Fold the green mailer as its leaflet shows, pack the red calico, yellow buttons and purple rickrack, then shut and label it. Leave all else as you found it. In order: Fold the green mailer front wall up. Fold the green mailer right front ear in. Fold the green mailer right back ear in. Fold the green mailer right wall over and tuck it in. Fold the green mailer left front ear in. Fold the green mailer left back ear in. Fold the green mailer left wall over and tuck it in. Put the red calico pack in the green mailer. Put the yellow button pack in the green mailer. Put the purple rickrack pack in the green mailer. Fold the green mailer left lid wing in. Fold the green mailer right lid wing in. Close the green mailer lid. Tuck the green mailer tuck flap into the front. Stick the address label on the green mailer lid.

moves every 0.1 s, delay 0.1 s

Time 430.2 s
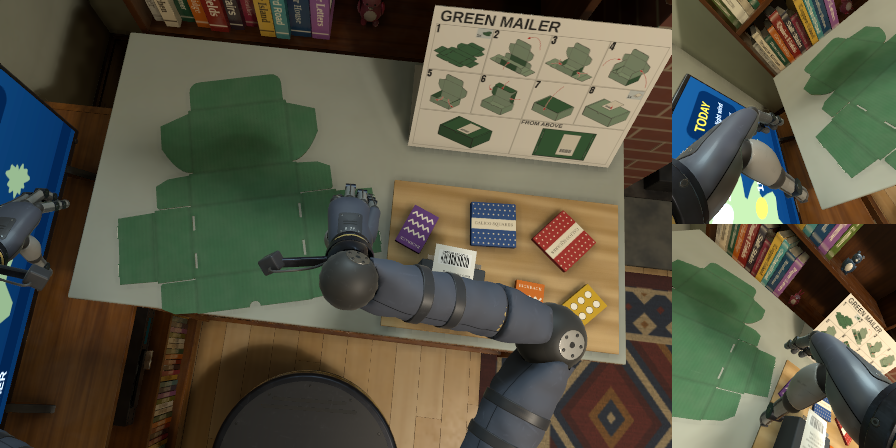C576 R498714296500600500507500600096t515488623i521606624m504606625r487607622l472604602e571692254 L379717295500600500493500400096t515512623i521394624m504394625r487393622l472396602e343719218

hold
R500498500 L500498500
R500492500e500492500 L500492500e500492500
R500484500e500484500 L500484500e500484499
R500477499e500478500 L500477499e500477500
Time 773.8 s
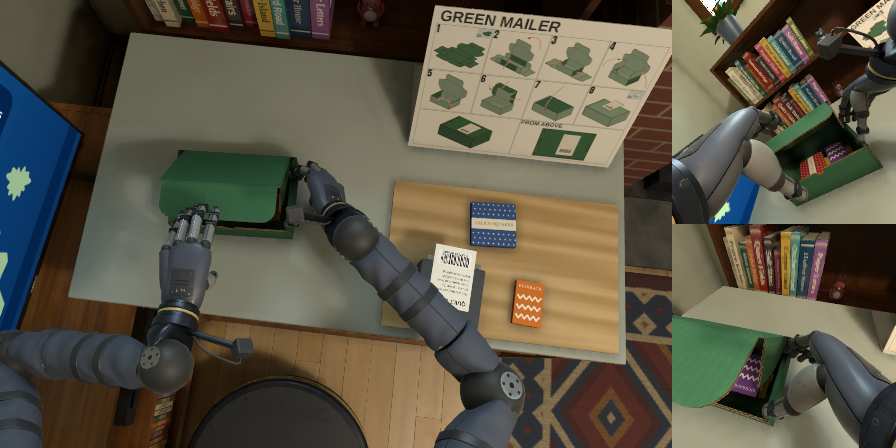C576 R475745320442581503510504599083t515498625i521596625m504596625r487596621l472597606e555713234 L445717292503585553494553415096t515512623i521396624m504394625r488396622l473400604e366721246

Ri498496501 L503491511491500500500
L503491511491500500500
Rt496503499 L503492511491500501500
L503492512491500501500e510488513
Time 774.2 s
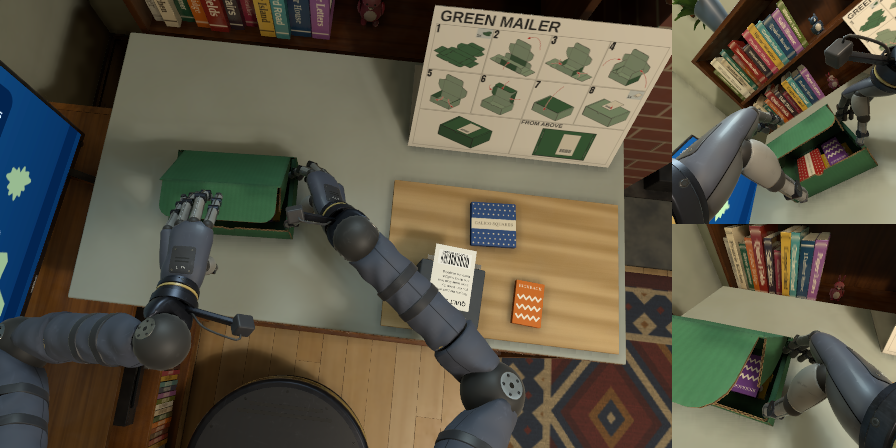C576 R475745320442581503510504599083t515498625i521596625m504596625r487596621l472597606e555713234 L446713296503591541494541409096t515512623i521394624m504394625r488393622l472396602e371718251

L503494512491500501500
Rt496503500 L502497513491500500500
L502500514491500500500
L501502515491500501500
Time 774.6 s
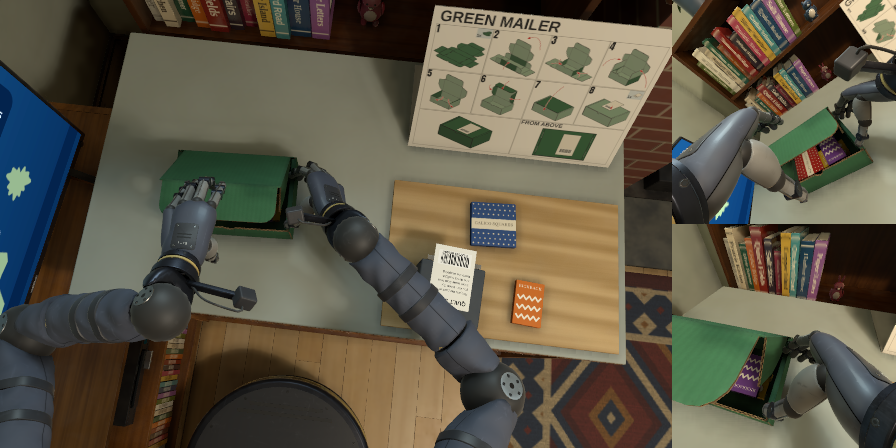C576 R475745320442581503510504599083t515498624i521596625m504596625r487596621l472597606e555713234 L447711300502596528493528404096t515512623i521394624m504394625r488393622l472396602e375714255

L501503515492500501500
Rt496503501 L501504515492500500500
L501504515492500500500
L501504515492500501500
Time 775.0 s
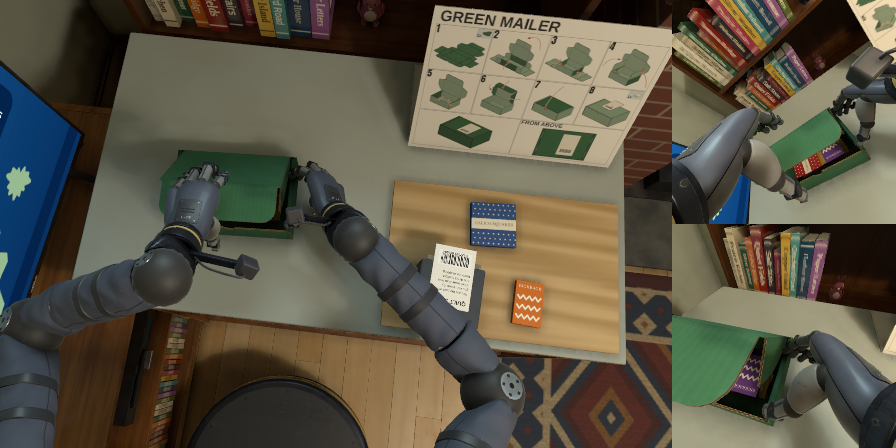C576 R475745320442581503510503599083t515498624i521596625m504596625r487596621l472597606e555713234 L447712305501598517493517402096t515512623i521394624m504394625r488393622l472396602e378712258

L501504515492500501500
L501506514492500500500
Rt496502500 L501510513493500500500
L501514511495500500500
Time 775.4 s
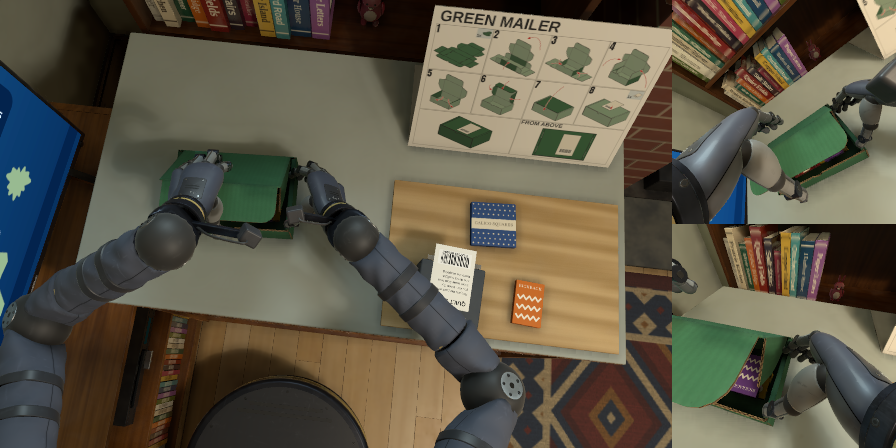C576 R475745320442581503510504599083t515498625i521596626m504596625r487596621l472597606e555713234 L448714311500600504493504400096t515512623i521394624m504394625r488393622l472396602e382710260

L500516508497499500500
Ri499497500 L500518506498500500500
L500517506498500500500
L500515507
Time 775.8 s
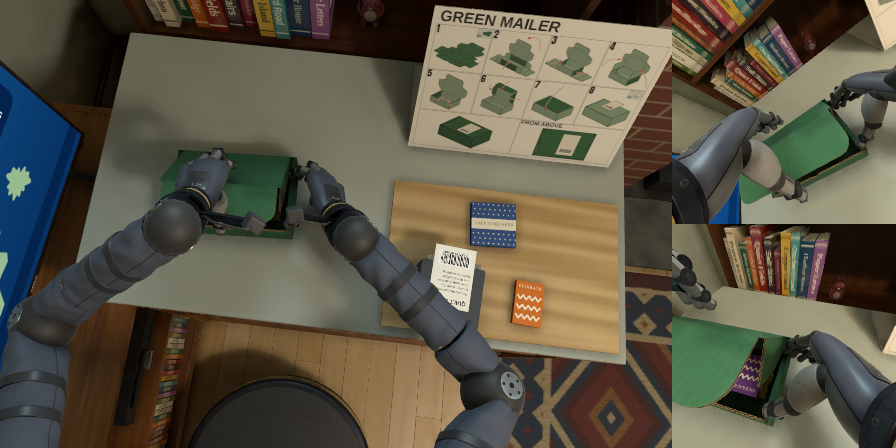C576 R475745320442581503510504599083t515498625i521596625m504596625r487596621l472597606e555713234 L448721314500600499493499400096t515512623i521394624m504394625r488393622l472396602e383711259

L500513507501500500500
Ri498497501 L500513507503500500500
L500514506504500500500
L500514506505500500500
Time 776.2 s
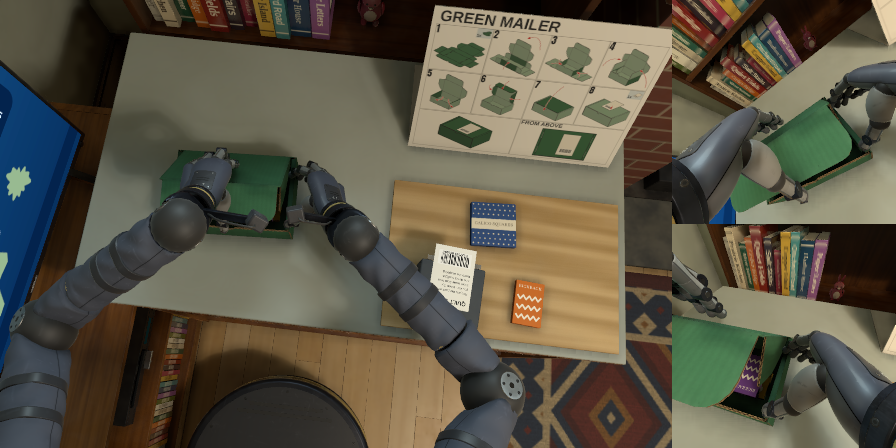C576 R475745320442581503510504599083t516498625i521596625m504596625r487596621l472597606e555713234 L448726316500600501493501400096t515513623i521394624m504394625r488393622l472396602e382713258

L501514506505500500500
L501513507504500499500
L500512508t500498501
L500510509501500500500e498500499
